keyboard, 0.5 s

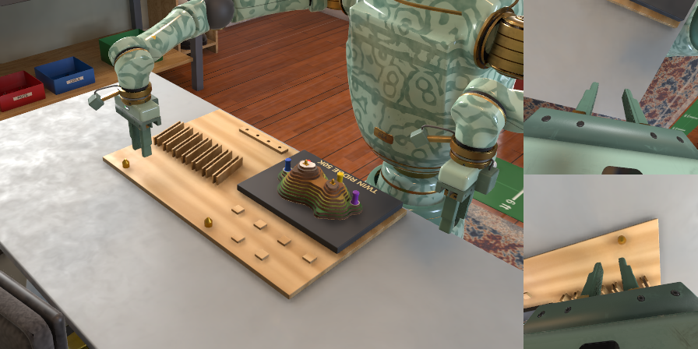R -246 689 1114, 1 100 0, -66 1 76, 29. L 345 611 785, 0 100 0, 66 0 75, 44. Base. Camera 755, 2 56 83, 100 -3 0

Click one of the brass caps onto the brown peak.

R> a30 f10 w6 e9
